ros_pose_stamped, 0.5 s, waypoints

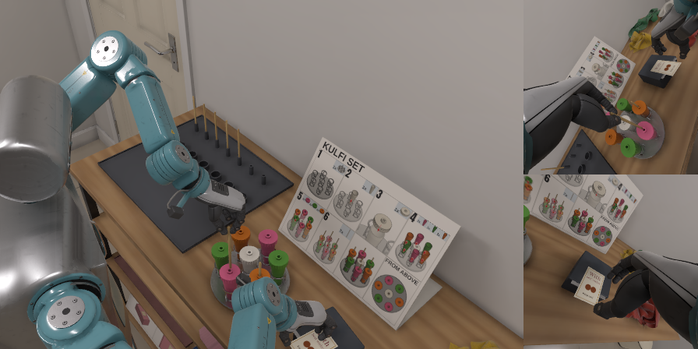R 444 -318 150, 0 0 -100, 98 -19 0, 55, tips 15 12 124, 21 82 125, 4 82 126. L 399 -74 260, 0 0 -100, -95 31 0, 0, tips 15 -38 124, 16 -56 125, 6 -44 71. Base. Camera 99 -749 1083, 37 65 -67, 87 -49 1
right_pose: {position: {x: 0.4443, y: -0.3182, z: 0.1501}, orientation: {x: -0.771, y: -0.637, z: -0.001, w: 0.000}}
right_gripper: {position: 0.0552}
right_thumb: {thumb_x: 0.0149, thumb_y: 0.0119, thumb_z: 0.1243}
right_index: {index_x: 0.0208, index_y: 0.0819, index_z: 0.1251}
right_middle: {middle_x: 0.0040, middle_y: 0.0822, middle_z: 0.1257}
left_pose: {position: {x: 0.3994, y: -0.0735, z: 0.2600}, orientation: {x: 0.588, y: -0.809, z: -0.001, w: 0.001}}
left_gripper: {position: 0.0000}
left_thumb: {thumb_x: 0.0150, thumb_y: -0.0381, thumb_z: 0.1241}
left_index: {index_x: 0.0161, index_y: -0.0560, index_z: 0.1251}
left_middle: {middle_x: 0.0065, middle_y: -0.0437, middle_z: 0.0712}
base: {forward: 0.0000, left: 0.0000, turn_left: 0.000}

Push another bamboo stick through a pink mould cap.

right_gripper: {position: 0.0559}
right_thumb: {thumb_x: 0.0151, thumb_y: 0.0117, thumb_z: 0.1243}
right_index: {index_x: 0.0207, index_y: 0.0819, index_z: 0.1251}
right_middle: {middle_x: 0.0040, middle_y: 0.0821, middle_z: 0.1257}
left_pose: {position: {x: 0.3969, y: -0.0722, z: 0.2130}, orientation: {x: 0.588, y: -0.809, z: -0.001, w: 0.001}}
left_thumb: {thumb_x: 0.0152, thumb_y: -0.0403, thumb_z: 0.1230}
left_index: {index_x: 0.0162, index_y: -0.0536, index_z: 0.1243}
left_middle: {middle_x: 0.0064, middle_y: -0.0437, middle_z: 0.0710}
base: {forward: 0.0001, left: 0.0001, turn_left: 0.000}
